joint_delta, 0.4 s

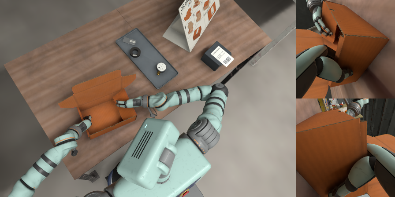R joints 33 65 -49 135 9 -27 33, 437 -90 51, 63 30 -72, 18 84 51, 57, tips 9 -8 103, 21 65 107, 3 58 105. L joints 54 69 -53 133 67 -52 -7, 454 120 53, 54 0 -84, 0 100 0, 4, tips 13 -37 103, 17 -52 105, 3 -54 103. Torso joints 179. Base. Camera 119 131 1179, 22 -29 -93, -57 -81 12

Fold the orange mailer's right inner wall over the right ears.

R500500500500500499500480t500501501i496479496m501478491 L500499500499499499502497t506472482i500520491m500509497 B500500500
